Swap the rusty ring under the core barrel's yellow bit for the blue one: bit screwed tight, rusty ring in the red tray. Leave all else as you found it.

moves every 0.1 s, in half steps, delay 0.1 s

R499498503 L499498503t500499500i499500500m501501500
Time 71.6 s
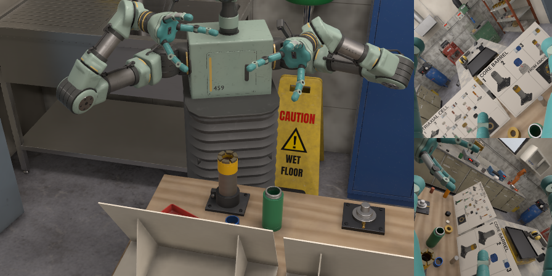C534 R489657608578507438439489421142t500418647i571541647m429541647e401704624 L542671586443507418419515557142t500582647i571459647m429459647e637700637

L498504504501500495500t500491500i492505500m508505500
L491512505504502488500t500488500i490506500m510506500
L478532506511504472500t500489500i490506500m510505500
L465556507519508454500t500492500i491505500m510505500
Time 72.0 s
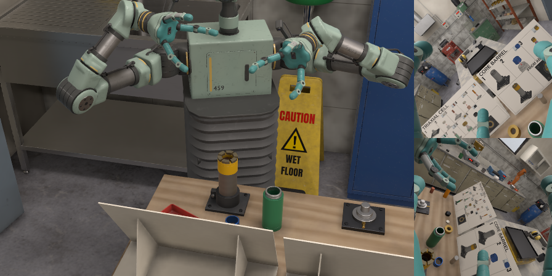C534 R489657608578507438439489421142t500418647i571541647m429541647e401704624 L542673586443510419420517558127t500572647i562464647m438464647e637699637

L452580510524514436500t500494500i490506500m510505500
L442596512530520426500t500495500m508505500
L436606513533526419500t500495500i497502500m503502500
L436608513536532420500t500497500
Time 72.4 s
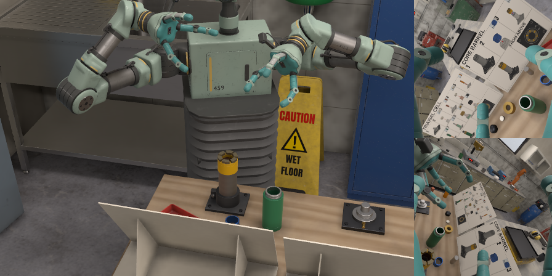C534 R489657608578507438439489421142t500418647i571541647m429541647e401704624 L534686588445539426434533567106t500563647i552470647m449470647e632691634

L437606512538536421500t500495501i488507500m512507500
L439602511540538424500t500499500i498501500m501501500
L441598510541540426500t500495500i494504500m506504500
L442596509544540429500t500499499i505497499m495497499
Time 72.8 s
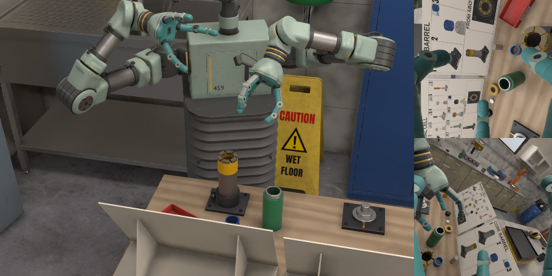C534 R489658608578507438439489421142t500418647i571541647m429541647e401704624 L524705590458574448465540585095t500559647i546473647m454473647e618680627

L442594509546542433500
L442592509549544438500i504497500
L447586509547542446500m498499500
L454576509543538455500
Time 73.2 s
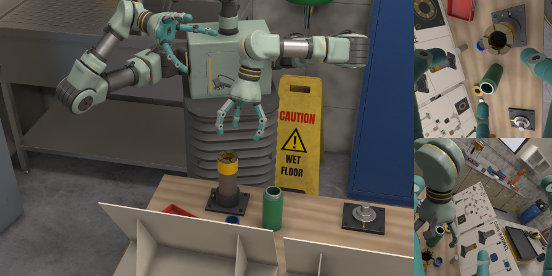C534 R489658608578507438439489421142t500418647i571541647m429541647e401704624 L515721592482596477499523597100t500558647i550471647m450471646e598673620

L465560507536532467500
R505496504 L476542507526524477500
L486526504516514488500
L495512503
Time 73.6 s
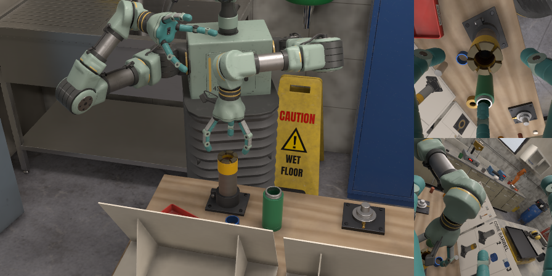C534 R489658608578507438439489421142t500418647i571541647m429541647e401704624 L510731593498600498518502598100t500558647i550471647m450471646e579674616

hold
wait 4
L502496503
L505496504
hold
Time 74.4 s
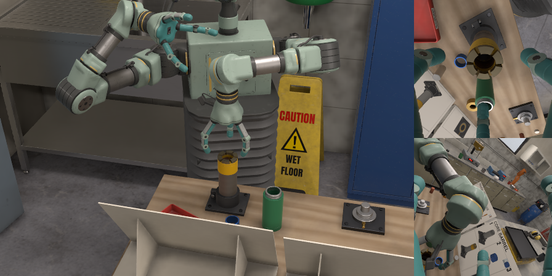C534 R489657608578507438439489421142t500418647i571541647m429541647e401704624 L509732593499600500520500598100t500558647i550471647m450471646e577674615

hold
hold
Lt500498500m501501500
L502500503t500490500i493505500m508505500
L502506503t500488500i490506500m511506500
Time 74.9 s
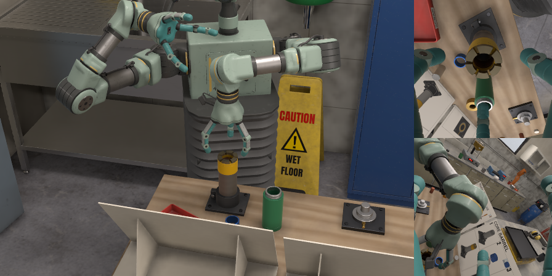C534 R489657608578507438439489421142t500418647i571541647m429541647e401704624 L510732593499600500520500598099t500557647i550471647m450471646e577674615

L502516503499502498500i490506500m511506500
L502526503t500494500i490506500m511506500
L502538503t500489500i490506500m510506500
L502546503t500489500i489506500m510506500
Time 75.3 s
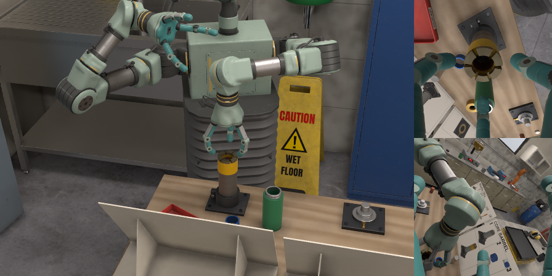C534 R489657608578507438439489421142t500418647i571541647m429541647e401704624 L510735593500600500521500598071t500545647i538478647m464479647e577675615

L502548503t500490500i495503500m504502500e502540485
L504546502i495503500m504502500e501540486
L502538503t500497499i495503498m505503499
L501534502t500494498i490505497m510506497
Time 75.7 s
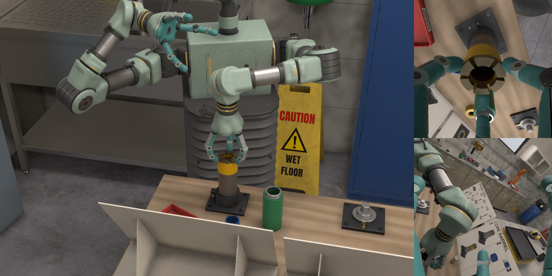C534 R489657608578507438439489421142t500418647i571541647m429541647e401704624 L510742594500600500521500598055t500535647i531482647m469482647e577680613

L501524502t500493498i489506497m511507497
L502518503t500492498m512506497
Lt500491498i489506497m513506497
L504516502t500490497i488507496m514507496
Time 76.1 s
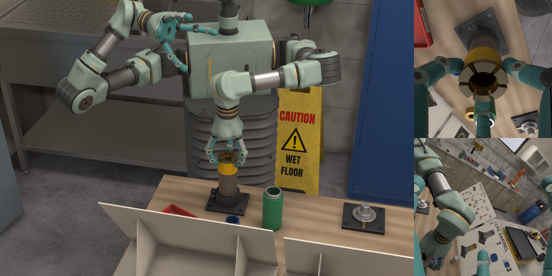C534 R489657609578507438439489421142t500418647i571541647m429541647e401704624 L510745593500600499520501598053t500534646i529483646m470483646e578683612

L504516502502498499500t500490497i487508496m515508495
Lt500489497i487509496m516508495
Lt500488497i485510495m517509495
L502514503502492499500t500487497i483510495
L502514503502454499500t500486496i482510494m518510494
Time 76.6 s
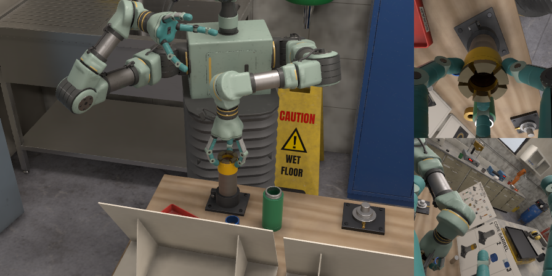C534 R489657609578507438439489421142t500418647i571541647m429541647e401704624 L510745593500600500519500598052t500534646i529483646m470483645e578683612

L502514503500410500500t500485496i481511494m519511494
L502514503500372500500i480511493m520513493
L502512503500354500500t500484495i477508492m519516493e501534490
L501512502502346499500
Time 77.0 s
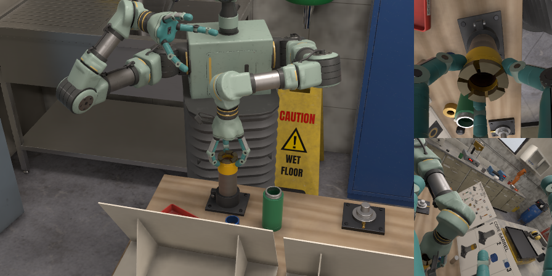C534 R489657609578507438439489421142t500418647i571541647m429541647e401704624 L510745593500600499483501599051t500534646i532488645m475479645e578684612

L501512502503344501500t500482494i474508491m519517491
L501512502503344501500t500481494i474510491m521517491
L501512502501346502500t500480494i473510490m522518490
L501512502500346500500t500479493i472511489m523518489e498544489
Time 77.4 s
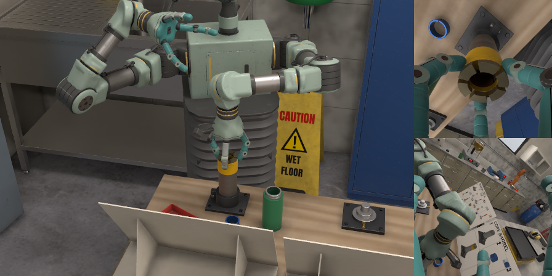C534 R489657609578507438439489421142t500418647i571541647m429541647e401704624 L510745593500600500416500554051t500534646i531487645m474480645e578688611

L501512502500346500500t500479492i471512488m524519488e498546489
L501512502500346500500t500478492m525519488
L501512502500346500500t500477492i469513487m526520487
L501512502500346500500t500476491i469513486m527520486
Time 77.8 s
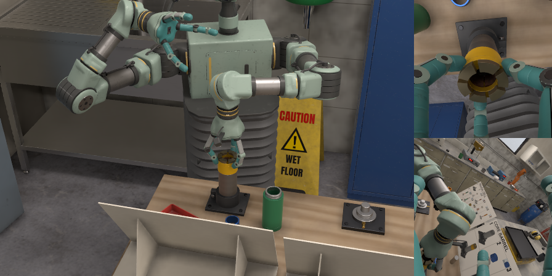C534 R489657609578507438439489421142t500418647i571541647m429541647e401704624 L510745593500600500403500474051t500533646i531487645m474480645e578693609

L501512502500346500500
L501512502500346500500t500477491
L504512502500346500500e493550492
L504512502500346500500m526520487
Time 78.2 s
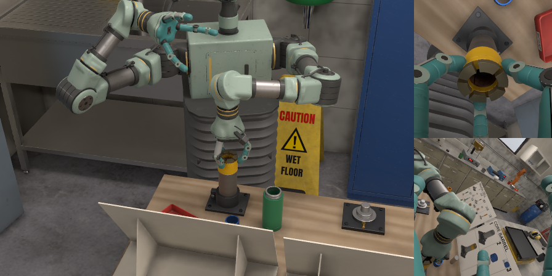C534 R489657609578507438439489421142t500418647i571541647m429541647e401704624 L510745593500600500455500411051t500533646i531487645m474480645e578697609

L504512502500344500500
L502512503500344500500
L502512503500346500500e491536496
L502512503500346500500e499524498
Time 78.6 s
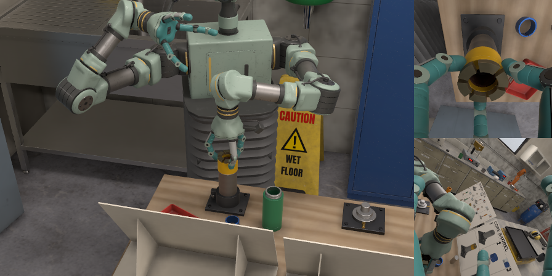C534 R489657608578507438439489421142t500418647i571541647m429541647e401704624 L510745593499600499536500407050t500533646i531487645m474480645e577703608

L502512503502346499500e495514499
L502512503502346499500e497510499
L502512503502346499500e500512500
L502512503500346500500
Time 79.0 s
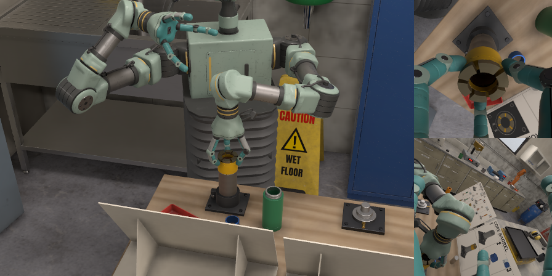C534 R489657608578507438439489421142t500418647i571541647m429541647e401704624 L510745593500600499593500464050t500533646i531487645m474480645e576705608

L502512503500352500500
L502512503500392500500
L502512503502436499500
L501512502502474499500
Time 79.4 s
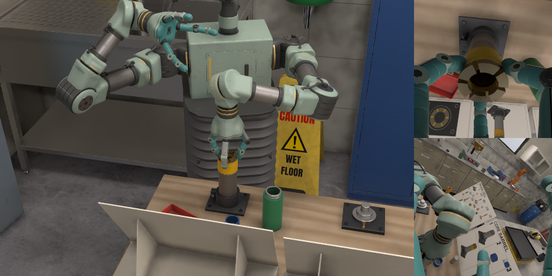C534 R489657609578507438439489421142t500418647i571541647m429541647e401704624 L510744593500600499591500540050t500533646i531487645m474480645e575707607

hold
hold
hold
L501498502500500500500
hold
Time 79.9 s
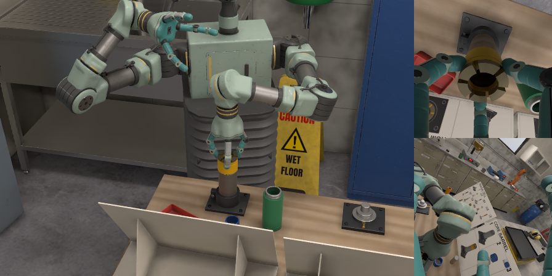C534 R489657609578507438439489421142t500418647i571541647m429541647e401704624 L510744593500600499586500550050t500533646i531487645m474480645e575707607

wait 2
L502498503
hold
Lm527520486
L501498502
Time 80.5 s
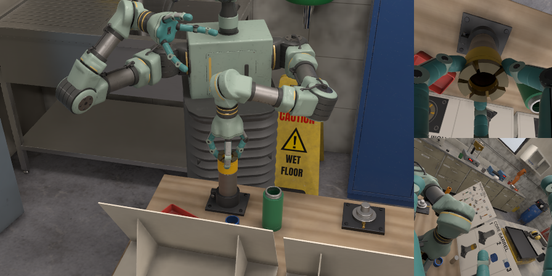C534 R489657608578507438439489421142t500418647i571541647m429541647e401704624 L510744593500600499586500550051t500533646i531487645m473480645e575707607

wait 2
L502498503
hold
Lt500481494i475511490m523516490
L502504503t500493498i490505497m509506497
L502512503500504500500t500501500i501500500m499500500
L502514503500542500500t500502500i501499500m499499500
L502514503502588499500t500503500i502498500m498499500
L503508501502626499500i502499500m498499500
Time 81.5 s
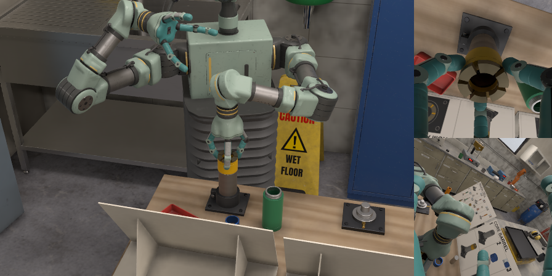C534 R489657608578507438439489421142t500418647i571541647m429541647e401704624 L510745593500600499589500546055t500536646i532486645m471479646e575707607

L503500501500644500500t500502500i502499500
L502496503500648500500
L502496503500650500500t500501500i501498500m498501500
L502496503500652500500t500501500i500497500e505468504
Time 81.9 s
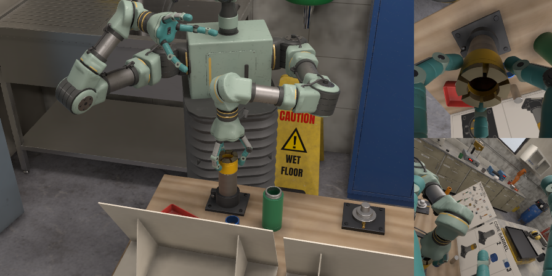C534 R489657608578507438439489421142t500418647i571541647m429541647e401704624 L510746593500600499597500476060t500538646i534485645m469478646e577702608

L501498502501652502500i500497501m497501501
L501498502501652502500m498501501
L501498502500652500500t500501501i500498501m498501501
L502496503500652500500
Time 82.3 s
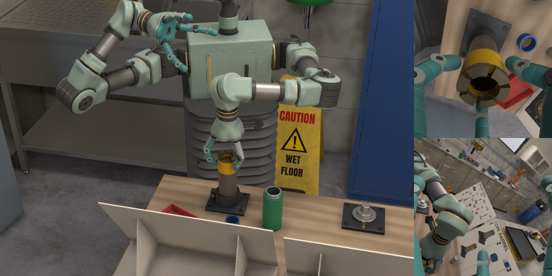C534 R489657608578507438439489421142t500418647i571541647m429541647e401704624 L510746593499600500548500412063t500539646i535481646m467479646e578697609

L502496503500652500500t500501500e499472505
L502498503500652500500
L502498503500652500500
L501498502500652500500
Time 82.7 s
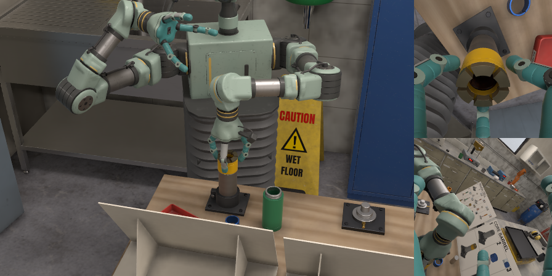C534 R489657608578507438439489421142t500418647i571541647m429541647e401704624 L510746594500600501467501406064t500540647i535480647m466480647e578692610

L501496502500652500500
L501498502501652502500
L502496503501652502500e498484504
L502498503501652502500
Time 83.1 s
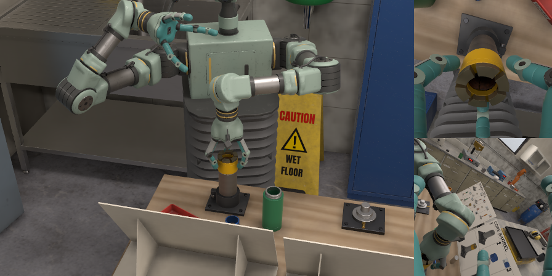C534 R489657608578507438439489421142t500418647i571541647m429541647e401704624 L510746593500600501408501461064t500540646i535480647m466480647e578687611

L502496503498654501500
L502498503498654501500
L502498503500654500500
L502498503500652500500
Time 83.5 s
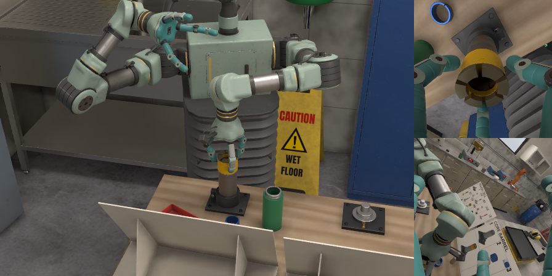C534 R489657608578507438439489421142t500418647i571541647m429541647e401704624 L510746594500600500410500543064t500540646i535480647m466480647e578684612

L501498502500652500500
L501498502500652500500
L501498502500646500500
L502496503500610500500
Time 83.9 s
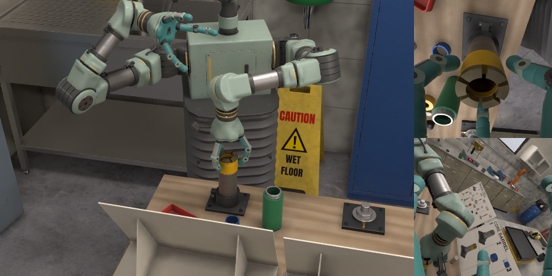C534 R489657608578507438439489421142t500418647i571541647m429541647e401704624 L510746594501600500472500596064t500540646i535480647m466480647e577681613

L502498503500564500500
L502496503500528500500
hold
hold
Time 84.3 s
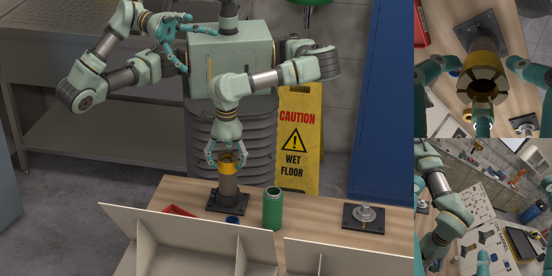C534 R489657608578507438439489421142t500418647i571541647m429541647e401704624 L510746594501600500519500598064t500540646i535480647m466480647e577679613

hold
hold
Lt500495500i496503500m505503500
hold
L501498502500498500500t500495500i496502500
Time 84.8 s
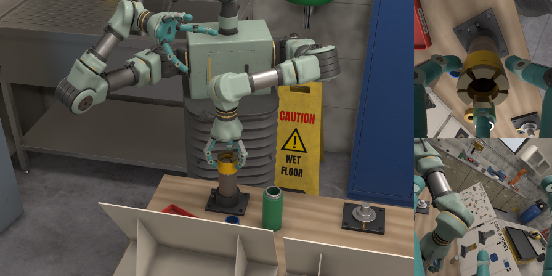C534 R489657608578507438439489421142t500418647i571541647m429541647e401704624 L509746594501600500520500598059t500538646i533481647m467481647e577679613

L501498502500490500500i496502499m505503499e500512496
L502498503500452500500t500491497i487507495m514508495
L502498503500408500500t500484495i479512492m523513491
L502498503500372500500i480511492
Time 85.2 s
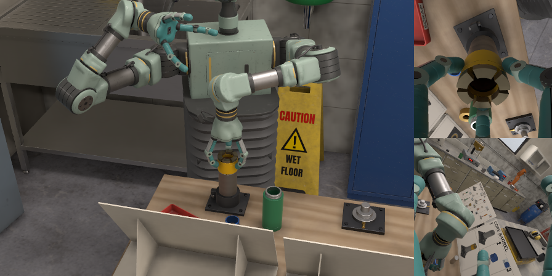C534 R489657608578507438439489421142t500418647i571541647m429541647e401704624 L510746594501600500508500600053t500534646i530484646m469482646e577680613

L502496503500356500500t500486496i481510493m520513492
L502496503500350500500t500488496i482509494m518512493
L502496503500348500500t500489496i483508494m517512493
L502496503498348501500t500490497i484507495m515511494
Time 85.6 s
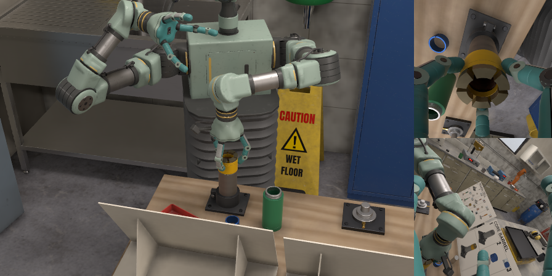C534 R489657608578507438439489421142t500418647i571541647m429541647e401704624 L510746593501600501436500577053t500534646i530484646m470482646e577682612

L500496504498348501500i485507495e502528492
L501496506500348500500i484507495
L501496506500346500500
L501496506500346500500
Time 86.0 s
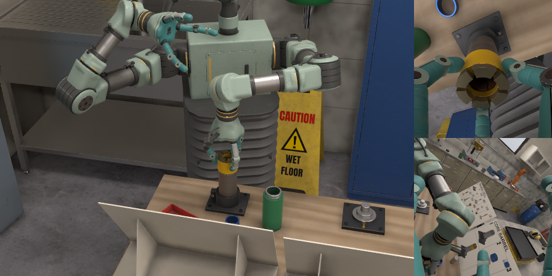C534 R489657608578507438439489421142t500418647i571541647m429541647e401704624 L510746593500600500400500504053t500534646i530484646m470482646e578685611

L500496504500346500500
L501496506500348500500t500489496i483508494m515512494
L500496504500348500500
L499496505500348500500e498534492
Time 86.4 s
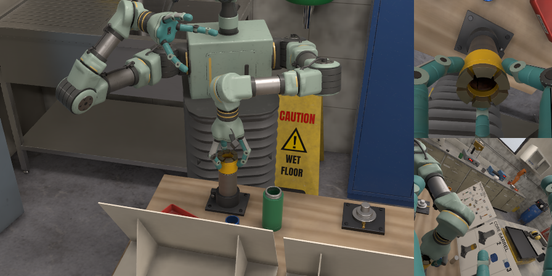C534 R489657608578507438439489421142t500418647i571541647m429541647e401704624 L510746593500600500430500428053t500534646i530484646m471482646e578689610

L499496505500348500500t500487496i481507494m516512494
L499496505500348500500t500485496i480508493m518513493
L499496505500348500500t500485495i479509492
R502498503 L498496504500348500500
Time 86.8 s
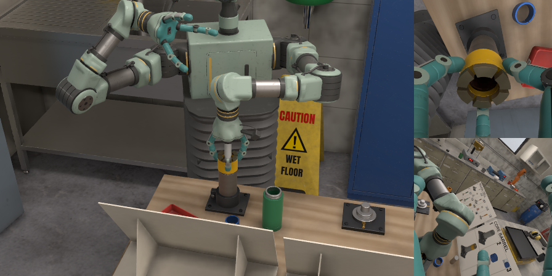C534 R489657608578507438439489421142t500418647i571541647m429541647e401704624 L510746594500600500506500400052t500535646i530484646m471483646e578693609

L499496503498348501500i480508493m517512493
L499496503498348501500
L499496503498348501500e490538495
L499496503500346500500
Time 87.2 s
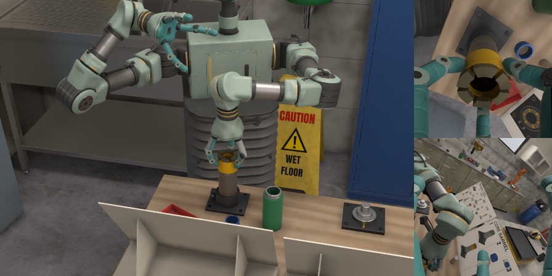C534 R489657608578507438439489421142t500418647i571541647m429541647e401704624 L510746594500600499578500438052t500535646i530484646m470483646e578698608

L499496503500346500500
L499496503500346500500
L499496503500356500500
L502496503498394501500
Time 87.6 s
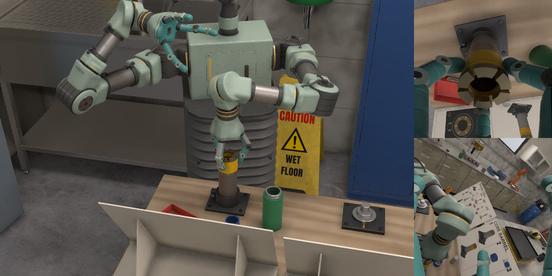C534 R489658608578507438439489421142t500418647i571541647m429541647e401704624 L510746594500600500599500517052t500535646i529484646m470484646e576704608

hold
L502496503500476500500i482508494
L501496502500492500500
hold
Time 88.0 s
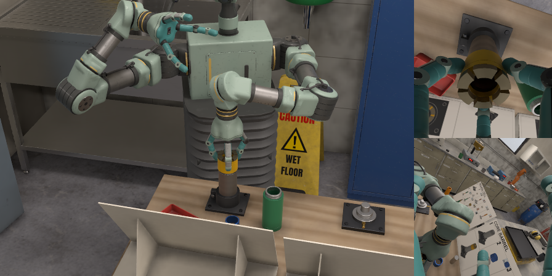C534 R489658608578507438439489421142t500418647i571541647m429541647e401704624 L510746594500600500587500550052t500535646i529484646m469484646e575706607

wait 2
Lt500486496i483509494m519511493
Lt500489497i487507495m515508495
Lt500496499i495502499m505503499
L502498503500508500500t500501500i500499500m499500500
L502498503500546500500t500502500i502499500m498499500
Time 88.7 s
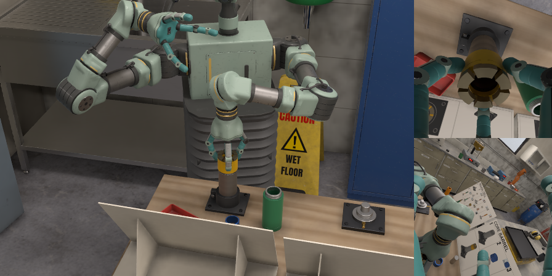C534 R489657608578507438439489421142t500418647i571541647m429541647e401704624 L510746594500600500586500551054t500536646i530484646m469483647e575706608

L502498503500592500500t500503500i503498500m498498500e503486501
L502498503500628500500i502499500
L502498503500646500500m499499500
L504496502500650500500i502499500m499499500
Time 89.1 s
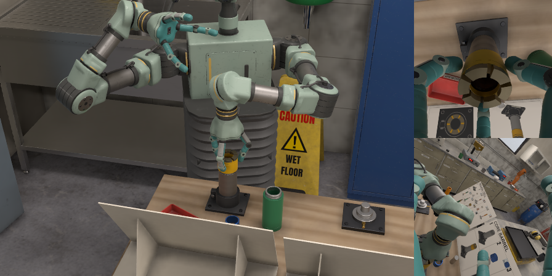C534 R489657608578507438439489421142t500418647i571541647m429541647e401704624 L509746594500600499600500505060t500539646i532482646m466482647e576704608

L503498501500652500500i502498500
L503496501500652500500
L501498502500652500500m500499500
L502496503501652502500t500501501
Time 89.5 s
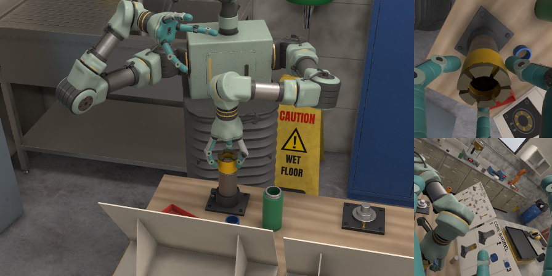C534 R489658608578507438439489421142t500418647i571541647m429541647e401704624 L510746594500600499571500430062t500539646i534480646m466481647e577698608

L502498503501652502500e502478503
L502498503500652500500
L501498502500652500500
L501496502500652500500
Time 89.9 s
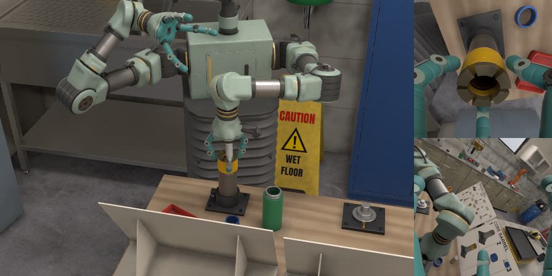C534 R489657608578507438439489421142t500418647i571541647m429541647e401704624 L510746594500600500495500400063t500540647i534480646m466480647e578694609

L502496503500652500500
L502496503500652500500
L502498503500652500500
L501498502500652500500
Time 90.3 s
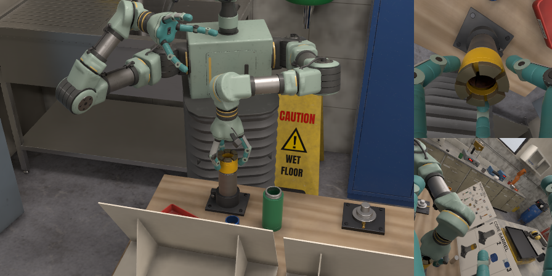C534 R489658608578507438439489421142t500418647i571541647m429541647e401704624 L510746594500600501423501436063t500540647i534480646m466480647e578688610

L501498502501652502500e498488504
L503496501501652502500
L504498502501652502500
L504498502500652500500
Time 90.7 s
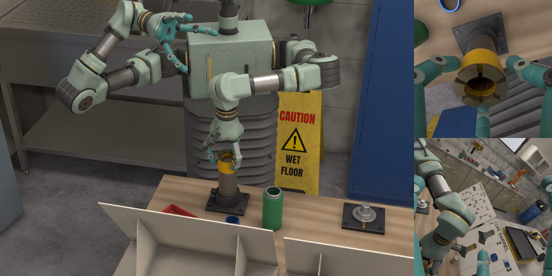C534 R489658608578507438439489421142t500418647i571541647m429541647e401704624 L509746594500600501401500515063t500540647i534480646m466480647e577685611

L502498503500654500500
L502496503500654500500
L501496502500652500500
L501496502500652500500
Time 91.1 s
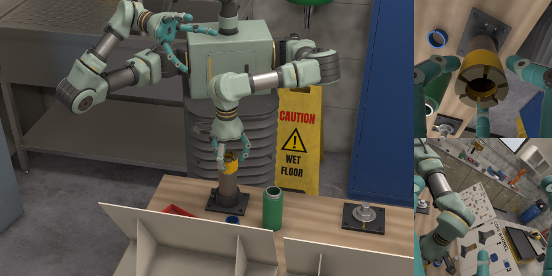C534 R489657608578507438439489421142t500418647i571541647m429541647e401704624 L510746594501600500445500583063t500540647i534480646m466480647e577682612

L501498502500644500500
L502498503501606502500
L502498503501562502500
hold
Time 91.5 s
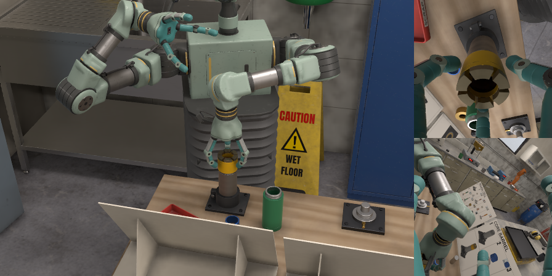C534 R489658608578507438439489421142t500418647i571541647m429541647e401704624 L509746594501600500514500599063t500540647i534480646m466480647e576679613

hold
hold
hold
Lt500494500i496502501m504502500
hold
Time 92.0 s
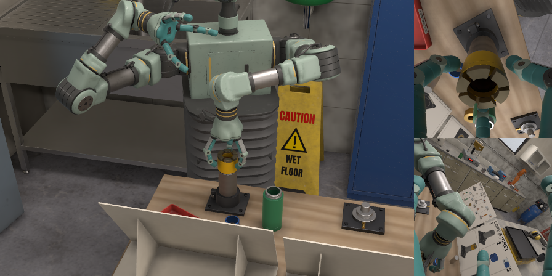C534 R489658608578507438439489421142t500418647i571541647m429541647e401704624 L509746594500600500520500598063t500540647i534480646m466480647e577679613

L502498503500498500500i496503500m504502500
L502498503500490500500t500495498i493504498m508505498
L501498502500452500500t500487496i485509494m517510494e500512496
L501496502500408500500t500485495i482511493m520512492
